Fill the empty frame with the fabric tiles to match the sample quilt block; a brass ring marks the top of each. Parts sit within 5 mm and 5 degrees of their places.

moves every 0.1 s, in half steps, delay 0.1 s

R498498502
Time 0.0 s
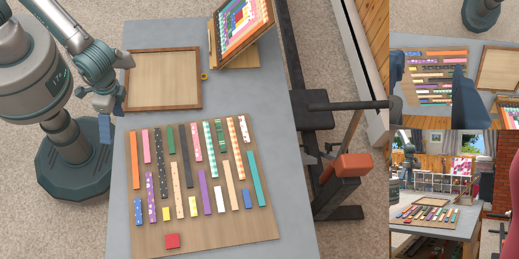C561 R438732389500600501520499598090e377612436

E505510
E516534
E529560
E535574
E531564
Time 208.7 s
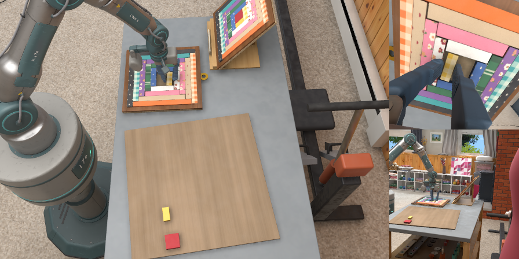C561 R467788463505600500400505499025e418645432

R504496500
hold
hold
R496496498
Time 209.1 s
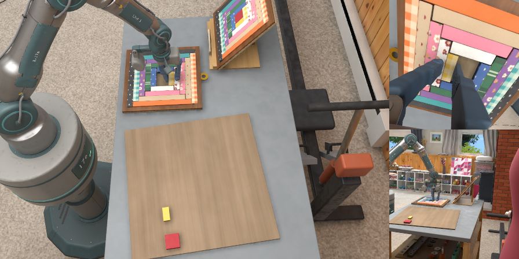C561 R469788463505600500400505499025e419646432

R492490498
R492474498
R494456492500500500504
R497442466
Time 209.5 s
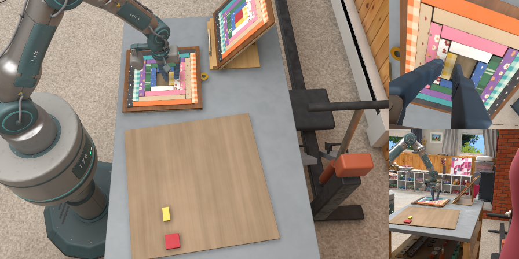C561 R468784463505600500400505499025e417644431

R497438438
R495450412500498502500
R496466398498496504500
R496482392
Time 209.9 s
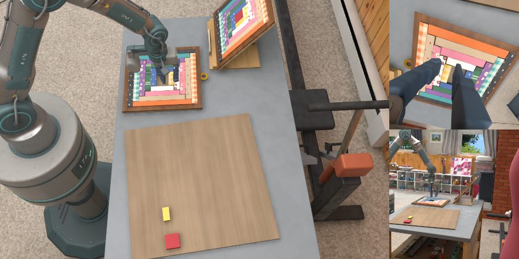C561 R468773449504600501400504498029e411636421

R497488392498498504500
R496494390
R496496388498498502500
R497498388498496502500
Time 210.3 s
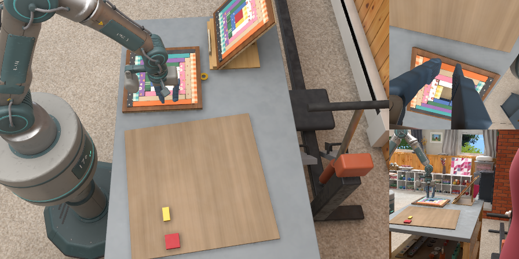C561 R467771426502600501400502496029e410632410

R495498388498496504500
R496500388498498504500
R497498388498498502500
R495498387498498502500
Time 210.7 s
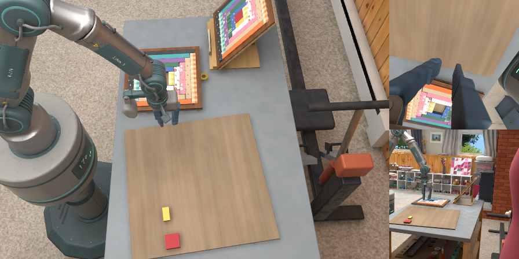C561 R467771402499600501400499494029e410631398

R496498387498498504500
R496500387496498504500
R499500388496496504500
R497498387
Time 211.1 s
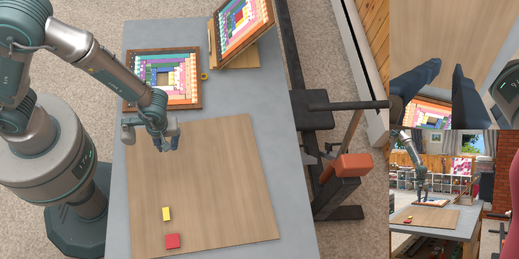C561 R466771378497600501400497492029e410631388

R496498387498498502500
R494498389498498504500
R497500389
R497500391496496504500
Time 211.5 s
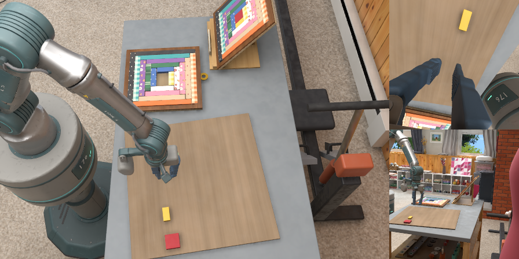C561 R466771355495600501401495490029e411633376

R497500397
R498502413498498502500
R498506429498498502500
R499510456
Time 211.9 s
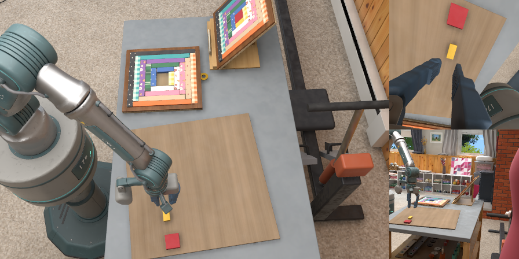C561 R465772334494600500401494488029e412637366

R499514480
R499510496
hold
hold
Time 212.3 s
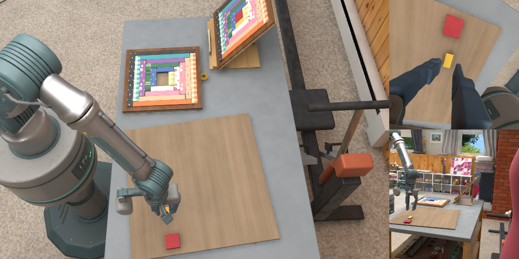C561 R465774330493600500401493488029e414639362

hold
hold
hold
R499498504
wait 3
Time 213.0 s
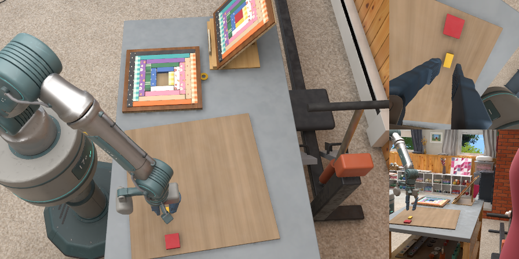C561 R465774330493600499401493488029e414639362

R499516504
R499534504
R499546504
R500546502
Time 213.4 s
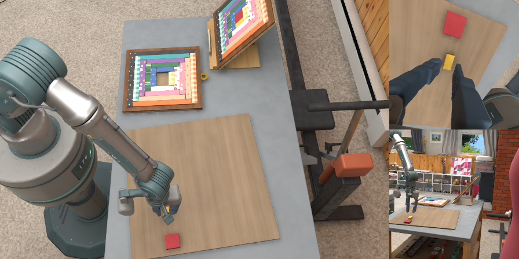C561 R466780330493600499401493488029e416641361

R500540502
R500530502
R498520502
R500512502
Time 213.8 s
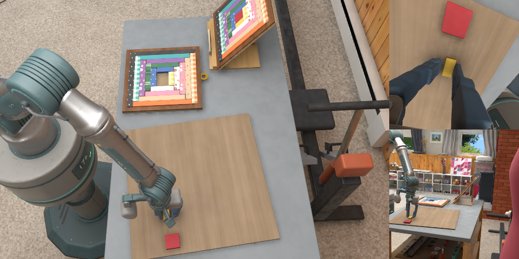C561 R466788330493600499401493488029e421646359

R500506502
hold
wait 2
R498496502500500500486
hold
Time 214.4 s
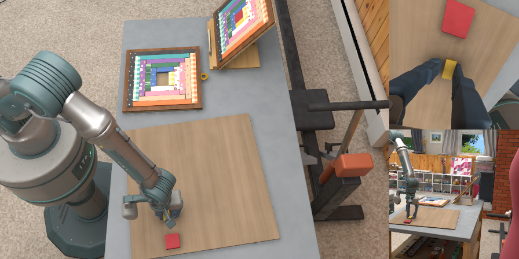C561 R466790330493600499401493488029e422647358

hold
R500498502
hold
hold
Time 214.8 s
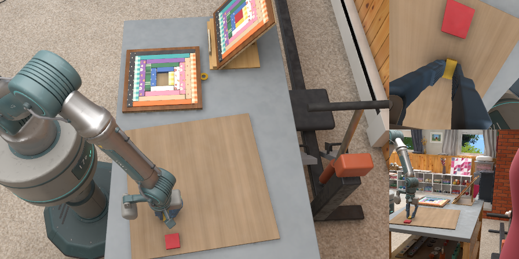C561 R466789330493600499401493488020e422647358

R500488502500500500493
R499468504500500500504
R497454524498506500500
R497452558500518500500
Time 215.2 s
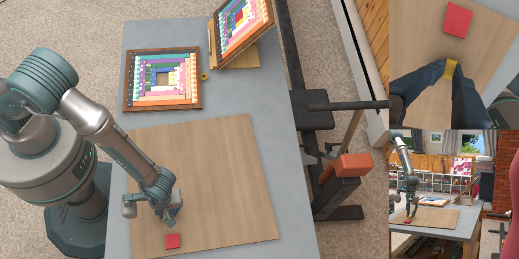C561 R466785331493600499401493489020e421645359

R496464588500528500500
R495480606500536500500
R495492612502540500500
R495496615504540500500
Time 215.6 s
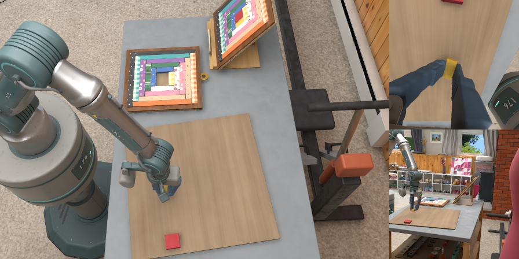C561 R465779350493600499401493511020e417639370

R496498614504540499500
R496498613502540500500
R497500614502540499500
R496498613502540499500
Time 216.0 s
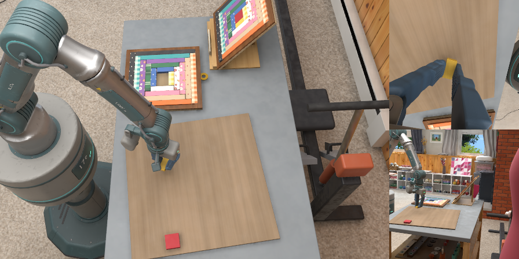C561 R465779377493600502410493543020e417635384

R497498612504540498500
R495498613503540498500
R496498613503540498500
R498498614502540499500
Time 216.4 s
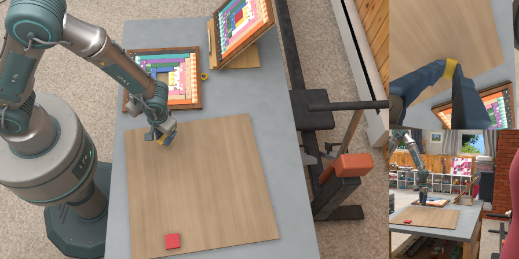C561 R464779398495600503424494565020e416634393

R496498614503540500500
R495498613503540500500
R497498611504540498500
R497500613504540498500
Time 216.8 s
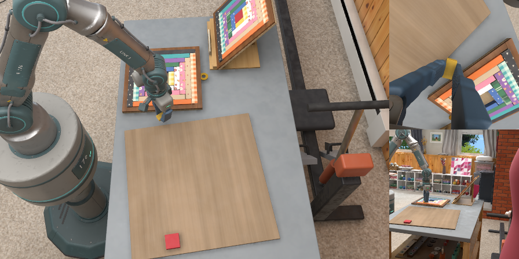C561 R464779422497600504447495585020e415635405

R497500612504540500500
R496498612504540500500
R497496611503540499500
R495498608502538501500
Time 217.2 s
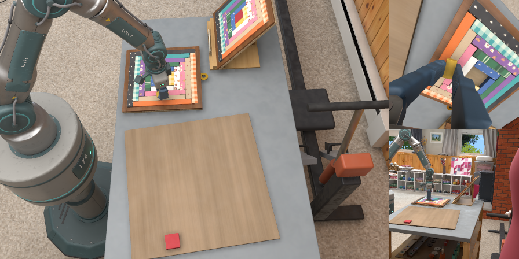C561 R463779446498600505474495596020e414637417

R497500598502534500500
R499504581502528498500
R498508558504518498500
R498514532504508500500
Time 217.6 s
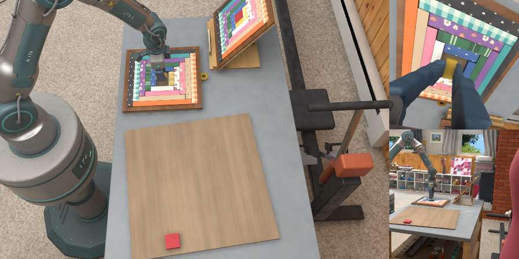C561 R463780465500600505497495600020e414640428

R498512510
R498506502
hold
hold
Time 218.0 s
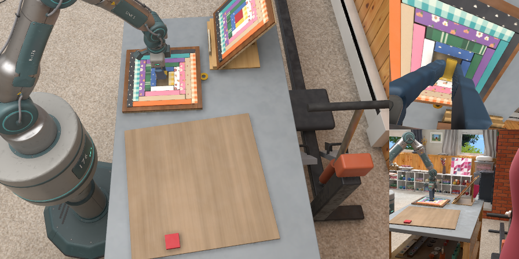C561 R463783468500600506499494600020e415642431

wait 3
R498496496
R498496494
hold
hold
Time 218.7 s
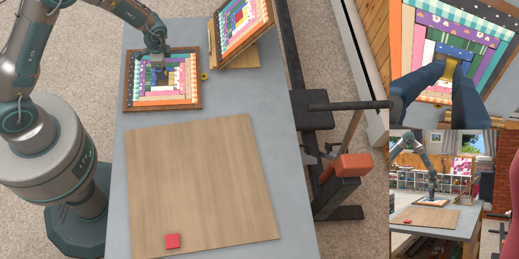C561 R463783467500600506499494600020e415642431

hold
R498508492
R498518486
R498522488
R498518496
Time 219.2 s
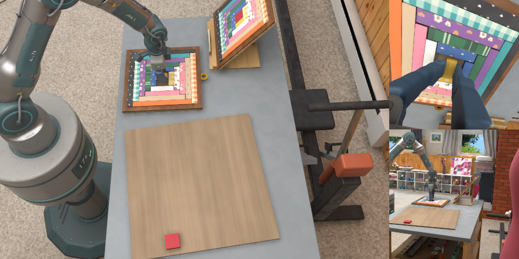C561 R463785466500600506499494600020e416643431

R498514500
R498510500500502498510
R498504498500502500506
R498500498500500500500
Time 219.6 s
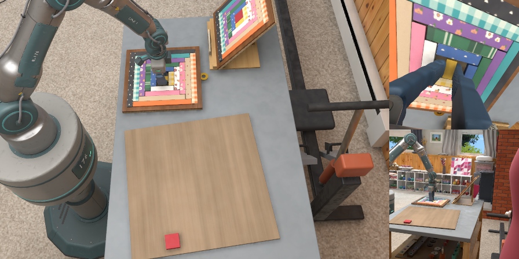C561 R463789466500600506500494600020e418645432

hold
R498496498498500500500
R496490500488500500500
R496488498478500500500
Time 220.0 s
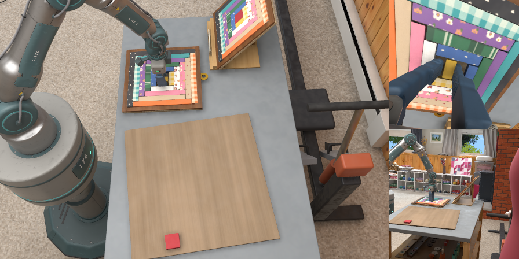C561 R463789466500600506500494600025e418646432

R498490486482500498500
R498494472
R498496468
R498498476
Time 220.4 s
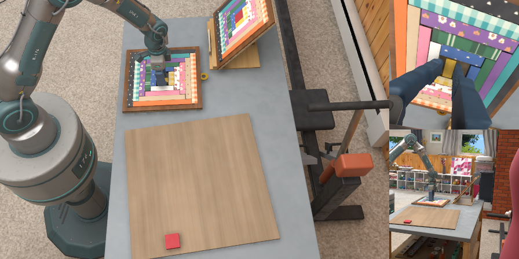C561 R463788463500600494500506600026e417646434

R498498488
R498498492
hold
hold
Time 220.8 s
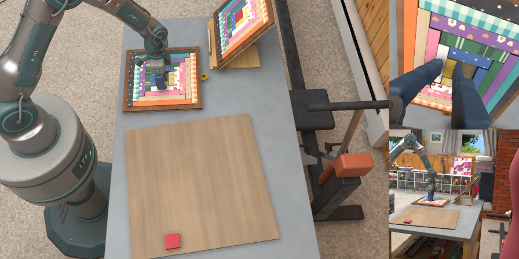C561 R463787460500600495500505600026e417645432

R496496502
R496492504
R498474504
R500454494500500500525
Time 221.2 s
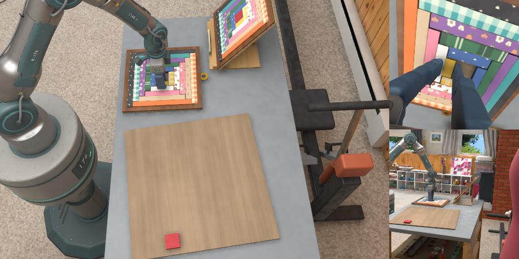C561 R463787460500600495500505600026e417645432

R500440468
R501440436502498500500
R505452412
R506466398502498500500
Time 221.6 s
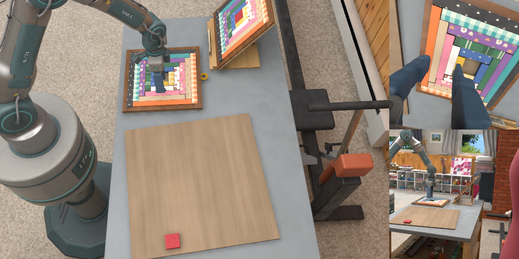C561 R463775451501600496499504600051e411638425

R506480392502498502500
R505488388502498502500
R507494388502498500500
R506496388500498498500
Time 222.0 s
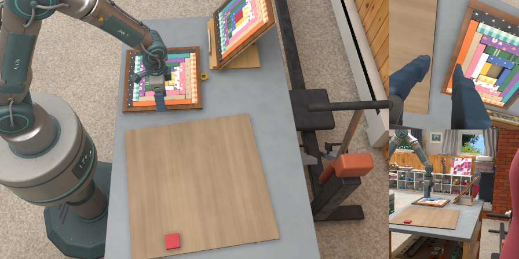C561 R465771429500600499497501600051e409632412

R506498388500498500500
R507498388500496500500
R507498388500496500500
R506498388500498500500
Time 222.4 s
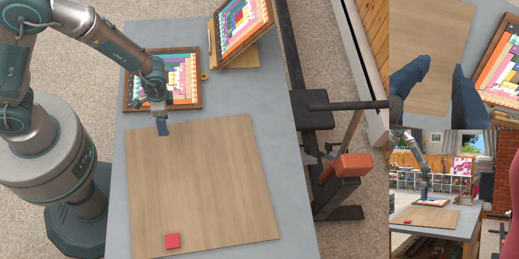C561 R467771405500600501495499600051e409631400

R507498388500498500500
R507498388500498500500
R508498388500498500500
R506500388500498500500
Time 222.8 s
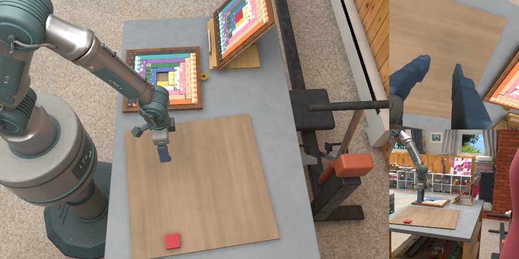C561 R468771382500600503493497600051e410631389

R507500388500498500500
R507500388500498500500
R507498388500498500500
R508498388502498500500
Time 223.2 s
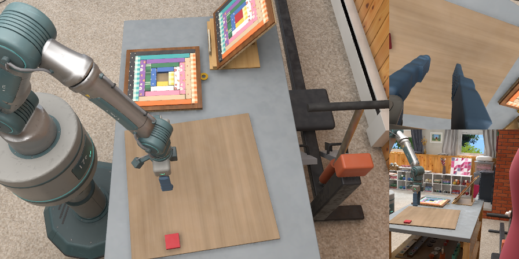C561 R470771358500600505492495600051e412633377

R506498388
R507500390500498500500
R506498394500498500500
R507498398500498500500
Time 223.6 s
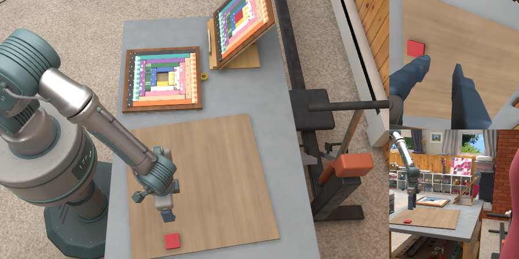C561 R472771334500600507490493599051e414638364

R505502412
R504506432500498502500
R503510460
R502514482498500500500
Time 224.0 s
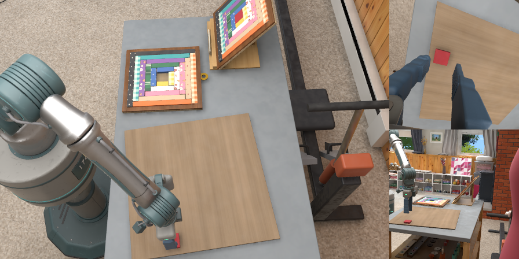C561 R473772317499600509489491599051e416644354

R498510496
hold
hold
R500496502
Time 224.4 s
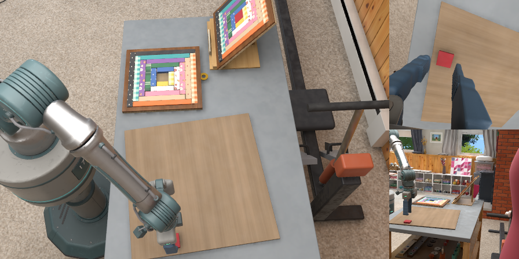C561 R473774315499600508489492599051e417646352

R500500502
R500516502
R500532502
R500544502
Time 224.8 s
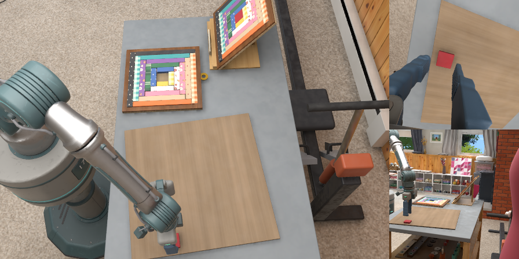C561 R473777315499600508489492599051e417646352

R498546502
R498536502
R498524502
R498514500
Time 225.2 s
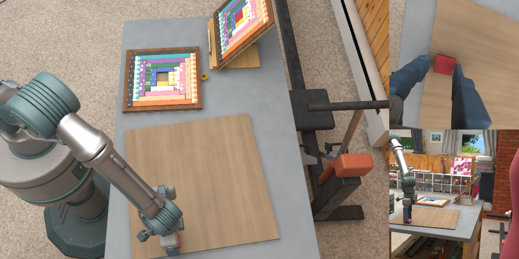C561 R473786315499600508489492599051e421651349

R498510500
R500504500
R500500502
hold
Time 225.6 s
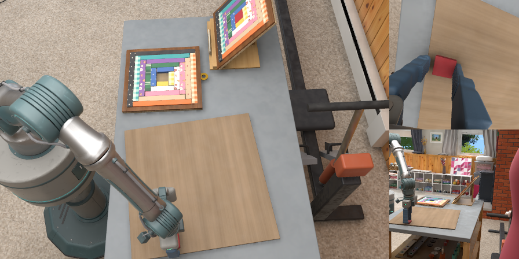C561 R473788314499600508489492599051e422653348

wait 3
R497496506
hold
hold
R500498502
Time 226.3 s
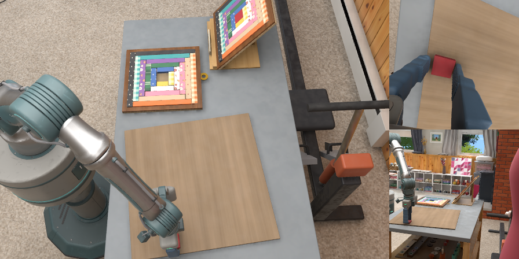C561 R473788315499600508489492599051e422653348

hold
R500498502500500500486
R498496502
hold
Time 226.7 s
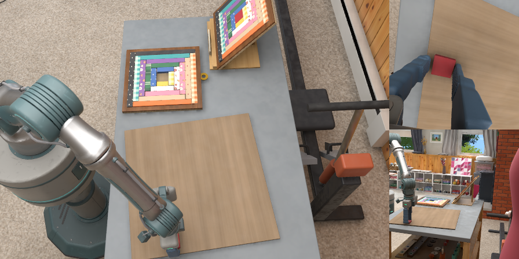C561 R473788315499600508489492599045e422653348

hold
R498494502
R500476504500500500493
R499458510500500500504
R495450540
